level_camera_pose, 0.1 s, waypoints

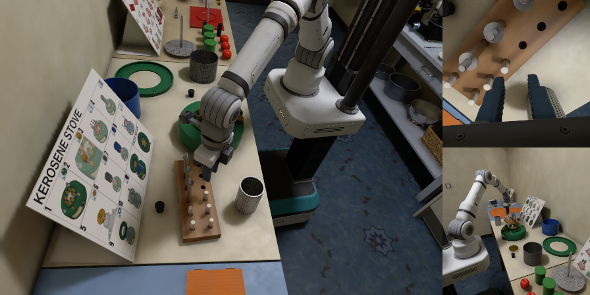R 47 594 452, 1 100 1, 49 -1 87, 26. Base. Camera 722, 9 73 67, 99 -13 0
R512648363501600501549499587026 B500500500

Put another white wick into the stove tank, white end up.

R511654358500600500548500588026
